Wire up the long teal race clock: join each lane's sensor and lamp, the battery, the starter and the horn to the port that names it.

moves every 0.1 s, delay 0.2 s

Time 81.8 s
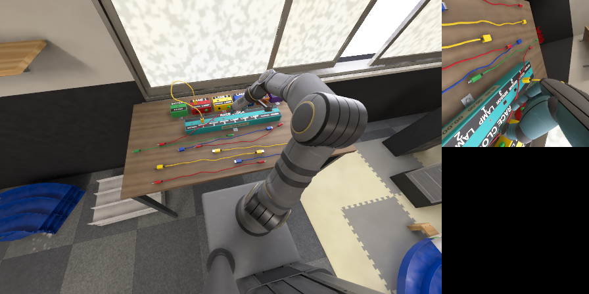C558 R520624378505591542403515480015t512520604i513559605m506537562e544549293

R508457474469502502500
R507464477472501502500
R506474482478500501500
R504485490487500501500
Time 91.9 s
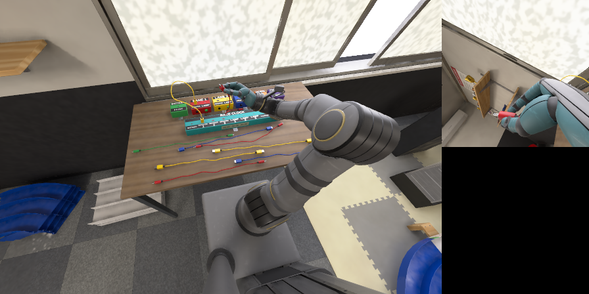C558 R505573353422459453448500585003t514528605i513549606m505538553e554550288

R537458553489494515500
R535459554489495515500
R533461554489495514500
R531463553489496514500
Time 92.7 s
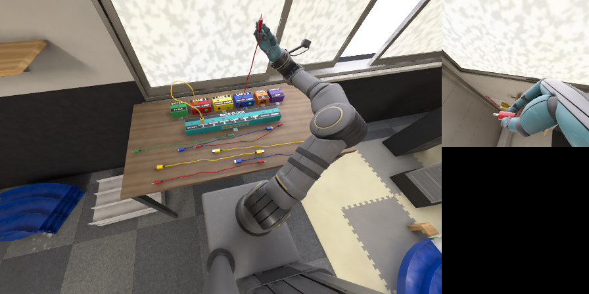C558 R530544386449425458436500577003t514528605i513549606m505538553e567569307

R513466514
R511464505
R511464498499500501500
R512466493499500501500
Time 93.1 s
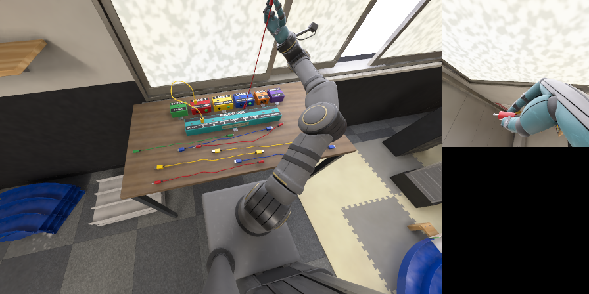C558 R537533396457418462433500575003t514528605i513549606m505538553e565574315

R516471488
R522478483t500508498i501491497
R528486478t500506499i501494498m500500501
R533493474t500505498m500499502
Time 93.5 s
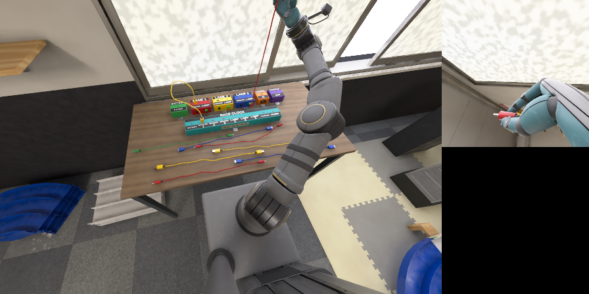C558 R542522394458417462433500574003t514528605i513549606m505538553e564573314

R536498471t500506498i501495498m500499503
R538501470
R539502469i501494498m500500502
R539502469t501507498i501493498
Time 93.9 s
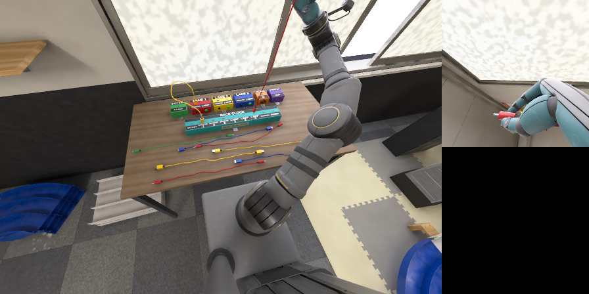C558 R552518386458417463433500575003t513528605i513549606m506537555e568569307

R539502469t501508498i501492498
R539503469i501491498m500500499
R537504470i501492498m500500498
R533509473t501506499i501493498
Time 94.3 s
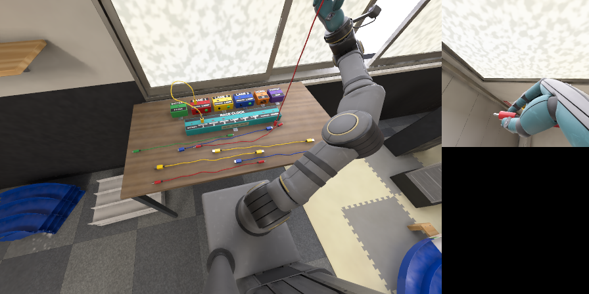C558 R565519375458417463434500575002t513528604i513549606m506537557e573567299

R527515478t501507498i501492497
R516527485t501506498i501494498m500500501
R505538492
R495549499
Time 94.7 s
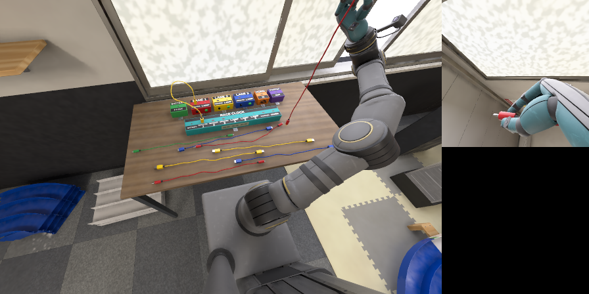C558 R577522366458417463434500575003t513528605i513549606m506537555e576567293

R489556503500500500500t500507498i501493498e515515495
R485560506t500508498e519522496
R484560506t500509498i501491497m500500499e522528497
R484553506i502490497e517525501
